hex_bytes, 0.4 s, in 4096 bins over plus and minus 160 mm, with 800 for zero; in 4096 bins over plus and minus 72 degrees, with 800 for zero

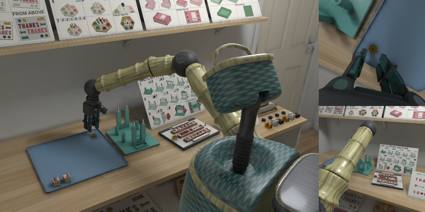R -333 841 1419, -12 99 11, -64 0 -77, 36. Camera 914, 1 45 89, 100 -3 0

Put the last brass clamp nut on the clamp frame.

7E47F486F802806808AD4
